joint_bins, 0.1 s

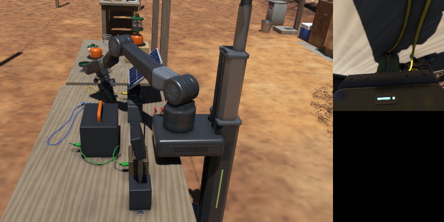R joints 52 84 33 -6 91 168, 374 -548 18, -37 29 -88, -62 -79 0, 11. Torso joints 540. Base. Camera 306 1271 864, -13 -88 -45, -99 12 6

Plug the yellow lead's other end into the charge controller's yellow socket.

126 120 137 126 125 122 1 128 128 128 128
